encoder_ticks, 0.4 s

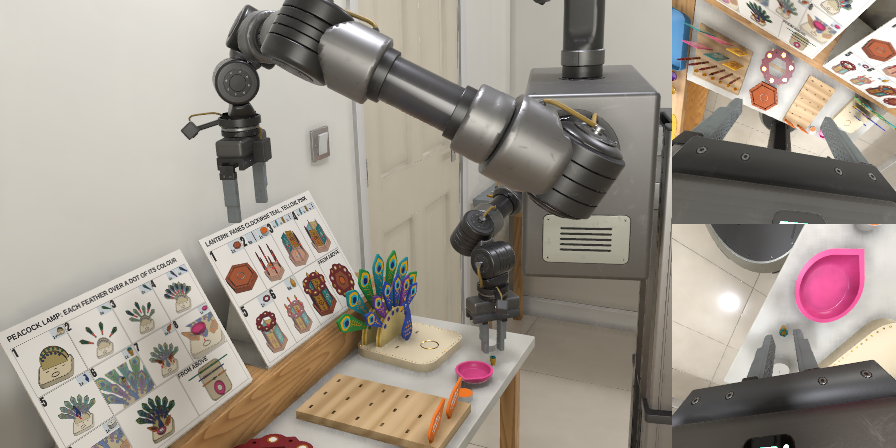R joints 16 55 -65 125 -73 -53 22, 210 -320 793, 0 0 -100, 87 50 0, 27. L joints 120 7 -111 73 -84 34 152, 584 113 1245, 0 0 -100, 0 -100 0, 110. Torso joints 856. Base. Camera 100 1225 1571, 27 -92 -29, -96 -27 -6
2225,2674,1313,3470,1215,1447,2295,27,3417,2129,785,2878,1097,2430,3779,110,856,0,0,2048

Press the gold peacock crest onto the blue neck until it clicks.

2203,2672,1320,3439,1266,1444,2233,27,3417,2129,786,2879,1097,2429,3779,110,855,0,0,2048
